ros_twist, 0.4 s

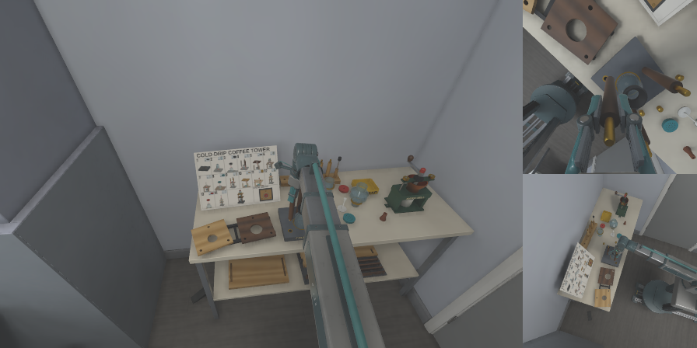R 700 -47 235, 7 8 -99, 76 -64 0, 21. Camera 39 160 921, 76 -9 -64, -11 -99 0

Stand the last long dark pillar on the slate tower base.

twist: {linear: {x: -0.027, y: -0.001, z: -0.080}, angular: {x: 0.00, y: 0.00, z: 0.00}}
gripper: {position: 0.011}
